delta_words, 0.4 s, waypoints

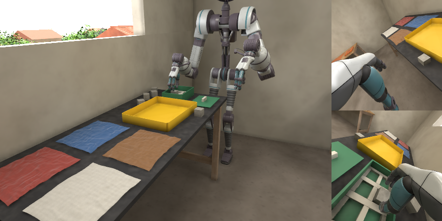R 60 479 1847, 0 100 1, -47 1 -88, 63, tips 21 16 153, 30 100 155, 6 100 154. L 453 351 1390, 0 100 0, 53 0 85, 119, tips 21 13 152, 30 -130 154, 6 -130 154. Base. Camera 565, -1 35 94, 100 3 0

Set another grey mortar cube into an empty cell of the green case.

R up 10 tipaway 0 open 7t500496500i500503500m500504500 L right 0 B500500500
